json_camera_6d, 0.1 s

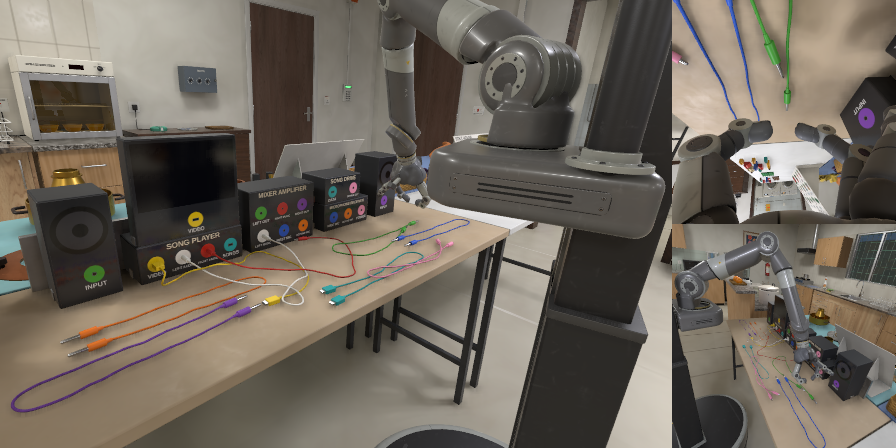R 268 -75 1313, 24 73 64, -68 -35 65, 27, tips 0 -26 158, 30 125 157, 0 24 160, -30 123 159. Base. Camera 437, 4 -95 -32
{"arm": {"position": [0.268, -0.075, 1.313], "rotation": [-0.698, 0.589, -0.407, -0.675, -0.352, 0.648], "gripper": 0.027, "thumb": [0.000, -0.026, 0.158], "index": [0.030, 0.125, 0.157], "middle": [0.000, 0.024, 0.160], "ring": [-0.030, 0.123, 0.159]}, "base": [0.000, 0.000, 0.000]}

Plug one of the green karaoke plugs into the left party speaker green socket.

{"arm": {"position": [0.273, -0.057, 1.342], "rotation": [-0.673, 0.630, -0.388, -0.686, -0.337, 0.645], "gripper": 0.026, "thumb": [0.000, -0.026, 0.158], "index": [0.030, 0.125, 0.157], "middle": [0.000, 0.024, 0.160], "ring": [-0.030, 0.125, 0.156]}, "base": [0.000, 0.000, 0.000]}
